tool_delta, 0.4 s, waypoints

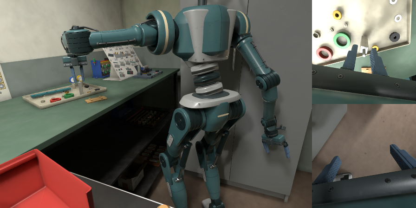R 694 687 931, 31 94 -16, 43 -29 -85, 110. L -419 184 954, 0 100 0, 94 0 33, 29. Base. Camera 1181, -2 34 94, 100 5 0

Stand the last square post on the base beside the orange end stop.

R500500500 L500500526500500500500 B500500500
